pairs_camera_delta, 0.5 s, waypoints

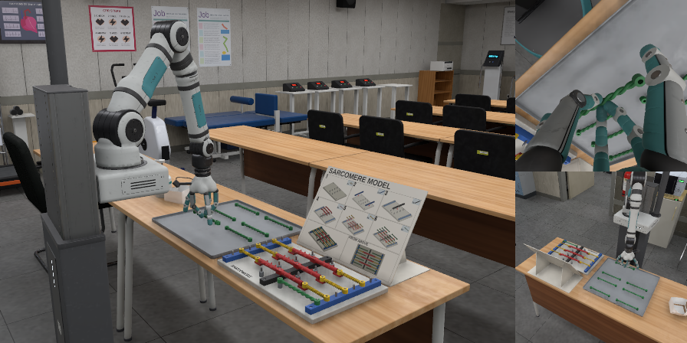R -198 157 1857, 1 97 25, 81 -15 57, 7, tips 0 -10 146, 89 -29 145, 7 10 146, -6 10 146, -90 -30 145. Base. Camera 1404, -1 -97 -24

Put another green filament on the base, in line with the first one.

position x=+55 y=+27 z=-107 rotation rx=-0.3 ry=+0.1 rz=-0.2 grip=-1 thumb thumb_x=+0 thumb_y=+23 thumb_z=-17 index index_x=+0 index_y=+0 index_z=+0 middle middle_x=-10 middle_y=-19 middle_z=-14 ring ring_x=+10 ring_y=-18 ring_z=-13 little little_x=+2 little_y=+0 little_z=+0 | base forward=+0 left=+0 turn_left=+0.0
